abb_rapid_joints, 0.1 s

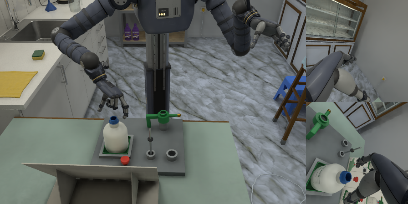R joints 8 63 -17 110 68 -51 -40, 499 -340 227, 29 -19 -94, 54 84 -1, 96, tips 15 -12 123, 23 104 125, 6 103 126, -10 40 66, -21 39 60. L joints 28 25 -11 131 -2 -91 94, 577 254 480, 78 -36 -52, -48 -87 -12, 96, tips 15 12 123, 21 -106 124, 4 -106 125, -13 -107 122, -28 -104 102. Torso joints 902. Base. Camera 1365 -366 899, -79 18 -59, 23 97 -2
T_ROB_R: MoveAbsJ [8.0,63.2,-16.9,110.4,67.9,-51.3,-40.2], vmax, fine, tool0;
T_ROB_R: g_MoveTo 96.0;
T_ROB_R: Set_thumb [15.1,-11.9,123.1];
T_ROB_R: Set_index [23.3,104.3,124.8];
T_ROB_R: Set_middle [6.2,103.4,125.8];
T_ROB_R: Set_ring [-9.9,40.1,66.3];
T_ROB_R: Set_little [-21.1,38.7,59.9];
T_ROB_L: MoveAbsJ [28.4,24.7,-10.8,131.4,-1.7,-91.5,93.5], vmax, fine, tool0;
T_ROB_L: g_MoveTo 96.0;
T_ROB_L: Set_thumb [15.0,12.0,123.1];
T_ROB_L: Set_index [21.1,-105.7,124.2];
T_ROB_L: Set_middle [4.0,-106.2,125.3];
T_ROB_L: Set_ring [-12.6,-106.9,121.5];
T_ROB_L: Set_little [-28.2,-104.4,102.2];
Set_torso [901.9];
Set_base [0.0,0.0,0.0];

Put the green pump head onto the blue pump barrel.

T_ROB_R: MoveAbsJ [8.7,63.0,-17.6,110.6,69.4,-52.0,-42.0], vmax, fine, tool0;
T_ROB_R: g_MoveTo 90.9;
T_ROB_R: Set_thumb [15.1,-4.9,124.6];
T_ROB_R: Set_index [23.3,96.3,125.3];
T_ROB_R: Set_middle [6.2,95.5,125.3];
T_ROB_R: Set_ring [-9.9,40.2,65.6];
T_ROB_R: Set_little [-20.8,38.6,60.0];
Set_base [0.1,0.0,0.0];
